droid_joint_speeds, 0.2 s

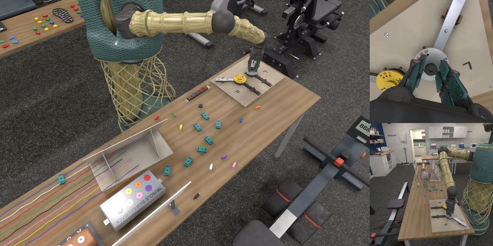R joints 105 10 47 81 -65 -54 -39, 815 35 60, -1 0 -100, 99 13 -1, 33. Torso joints 687. Base. Camera 605 -1424 1232, -11 60 -79, 98 19 0

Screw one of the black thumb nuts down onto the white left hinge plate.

[-0.13, 0.11, 0.22, 0.02, -0.29, -0.13, -1.86, 0.71, 0.000, 0.000, 0.000, 0.00]
